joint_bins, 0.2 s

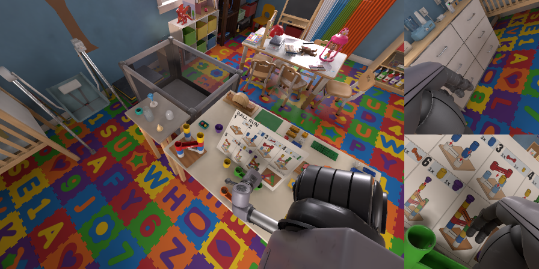R joints -38 0 102 -55 -81 115, 132 -417 86, -5 -29 -95, -13 -95 30, 56, tips 15 11 125, 24 82 125, 5 82 125, -11 40 66, -27 38 59. L joints -31 7 123 -24 -63 56, 301 363 162, 8 0 -100, -71 -70 -6, 96, tips 15 12 123, 26 -105 124, 5 -106 125, -16 -106 122, -40 -102 103. Torso joints 645. Base. Head -56 58. Camera 199 -57 924, 30 -44 -84, -83 -56 0

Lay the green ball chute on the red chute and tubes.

131 130 110 125 141 137 123 128 130 128 128 126 128 128 126 128 128 128 128 128 128 128 129 129 128 128 128 128 255 128 128 128 128 128 128 128 128 128 128 128 128 128 128 128 128 128 128 128 128 128
